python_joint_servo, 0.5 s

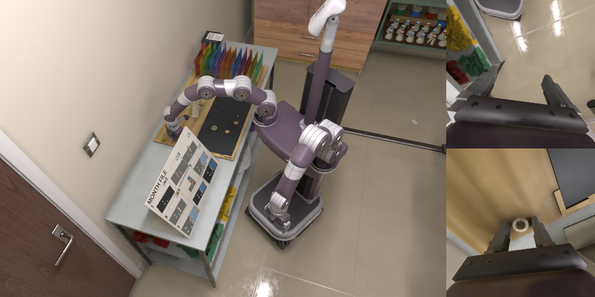R joints 41 47 26 64 0 42 -52, 428 -511 27, 0 0 -100, -18 98 0, 47. L joints 7 17 24 108 0 30 -7, 403 228 114, 0 0 -100, 0 100 0, 94. Torso joints 685. Base. Camera 885 560 1482, -34 -47 -81, -76 65 -6
right.servo_j([0.721, 0.822, 0.462, 1.115, 0.003, 0.741, -0.903])
right.gripper.move(0.047)
left.servo_j([0.117, 0.304, 0.423, 1.893, -0.002, 0.522, -0.116])
left.gripper.move(0.094)
torso.move(0.685)
base.move(0.000, 0.000, 0.000)

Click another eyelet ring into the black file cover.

right.servo_j([0.720, 0.831, 0.462, 1.109, 0.003, 0.738, -0.902])
right.gripper.move(0.007)
